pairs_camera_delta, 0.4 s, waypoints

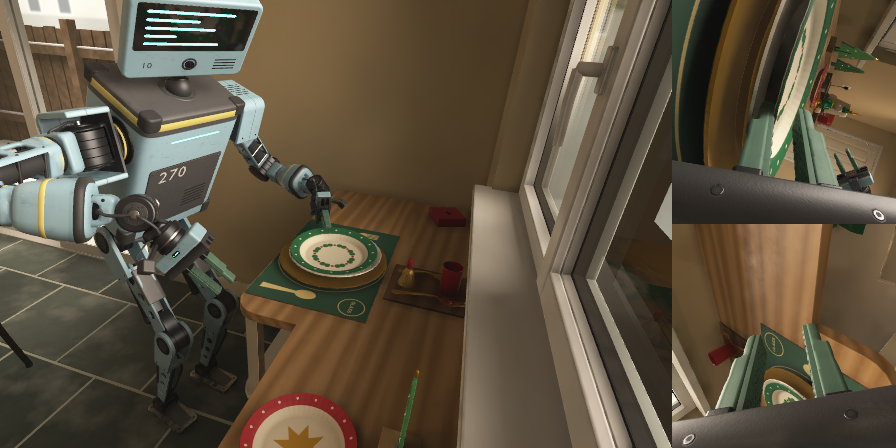R -231 118 825, 67 67 32, -74 60 30, 31. L -29 12 1359, 18 71 -68, 11 -70 -71, 16. Base. Camera 670, 5 -90 -44

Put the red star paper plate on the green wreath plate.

R: position x=+0 y=+0 z=+0 | L: position x=+0 y=+0 z=-2 rotation rx=+3.3 ry=-0.3 rz=+0.9 grip=-1 | base forward=+0 left=+0 turn_left=+0.0
